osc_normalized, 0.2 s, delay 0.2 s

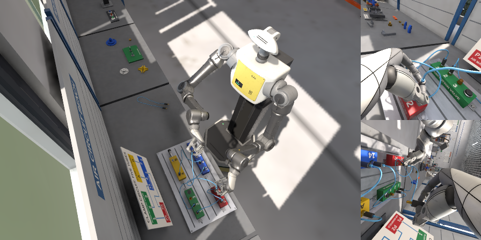R 669 128 232, 82 26 -51, -28 96 4, 2, tips 18 38 122, 20 63 124, 7 49 67, -11 47 60. L 654 358 101, 63 -35 -70, -47 -88 1, 0, tips 18 -40 122, 18 -65 124, 7 -48 67, -11 -46 60. Base. Camera 1036 499 1406, -33 -43 -84, -80 60 0

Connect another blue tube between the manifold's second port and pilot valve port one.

[0.000, 0.000, 0.000, 0.000, 0.000, 0.000, 1.00, 0.000, 0.000, 0.000, 0.000, 0.000, 0.000, 0.000, 0.000, 0.000, 0.000, 0.000, 0.000, 0.000, 0.000, 0.000, 0.000, 0.000, 0.000, 1.00, 0.000, -0.006, 0.000, 0.000, 0.000, 0.000, 0.000, 0.000, 0.000, 0.000, 0.000, 0.000, 0.000, 0.000, 0.000]
